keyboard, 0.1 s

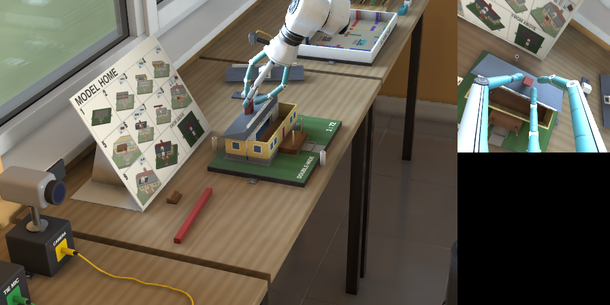R 24 825 1771, -47 86 21, 41 0 91, 30, tips 0 -33 199, 14 8 200, -14 8 200. Base. Camera 1750, -2 48 87, 100 4 0

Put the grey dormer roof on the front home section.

> d1 r1 w11 k3 e6 j2
